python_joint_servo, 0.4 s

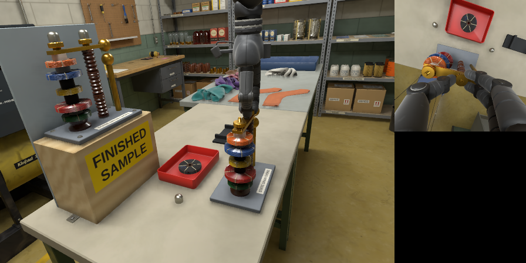R joints -3 131 -9 128 -54 23 -126, 495 -560 1099, 0 0 -100, -19 -98 1, 17, tips 0 -20 176, 15 18 177, -15 20 178. Torso joints 703. Base. Camera 560 31 1306, 11 -91 -41, -99 -8 -8
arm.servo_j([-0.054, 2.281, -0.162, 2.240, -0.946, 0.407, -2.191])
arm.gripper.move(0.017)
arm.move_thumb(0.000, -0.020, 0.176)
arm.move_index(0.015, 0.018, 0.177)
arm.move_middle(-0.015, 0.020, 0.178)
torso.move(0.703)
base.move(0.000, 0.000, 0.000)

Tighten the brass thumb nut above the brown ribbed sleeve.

arm.servo_j([-0.048, 2.241, -0.131, 2.238, -1.004, 0.396, -1.416])
arm.gripper.move(0.002)
arm.move_thumb(0.000, -0.007, 0.172)
arm.move_index(0.015, 0.010, 0.174)
arm.move_middle(-0.015, 0.009, 0.175)
